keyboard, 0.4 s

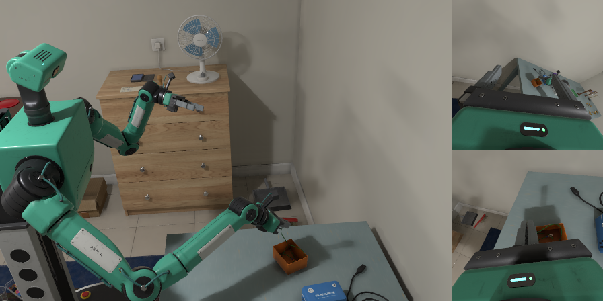R 163 937 1060, 70 62 36, 46 1 -89, 3. L -148 670 1458, 92 22 -33, -21 -43 -88, 110. Camera 1068, -2 51 86, 100 4 0

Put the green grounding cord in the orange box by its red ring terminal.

R> a20 f16 s30 k1 j1 x3
